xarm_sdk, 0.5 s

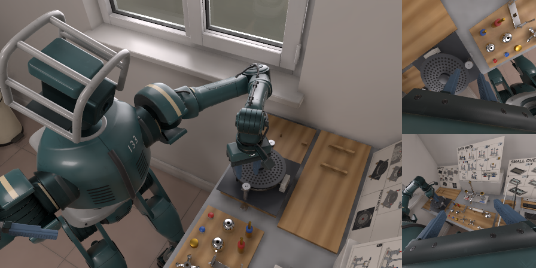R 316 -244 458, 56 68 -47, 73 -67 -10, 110. L 316 286 191, 0 0 -100, -50 -87 0, 41. Base. Camera 665 -185 994, -51 45 -74, 71 71 -6
right.set_servo_cartesian([315.6, -243.6, 457.8, -168.3, -61.4, 37.1])
right.set_gripper_position(850)
left.set_servo_cartesian([316.0, 286.5, 190.8, -180.0, -0.1, -30.1])
left.set_gripper_position(315)
base.move(0.0, 0.0, 0.0)

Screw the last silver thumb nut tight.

right.set_servo_cartesian([315.5, -243.6, 457.8, -168.3, -61.4, 37.1])
left.set_servo_cartesian([316.2, 286.9, 204.3, -180.0, 0.1, -30.1])
